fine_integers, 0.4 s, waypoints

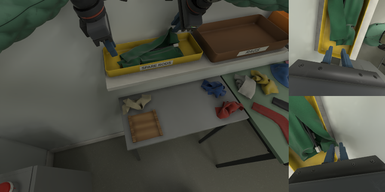R 871 3 452, 54 14 -83, 84 -7 54, 16. L 796 243 456, 11 -17 -98, -99 -3 -11, 27. Base. Camera 417 211 748, 52 -9 -85, -21 -98 -3
87084,257,45193,19718,19210,7347,1618,79623,24279,45560,22024,-21522,3105,2719,0,0,0

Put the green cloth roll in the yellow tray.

86025,-576,47826,20295,19801,6818,1818,79618,24253,45567,22025,-21523,3104,2719,-8,0,1
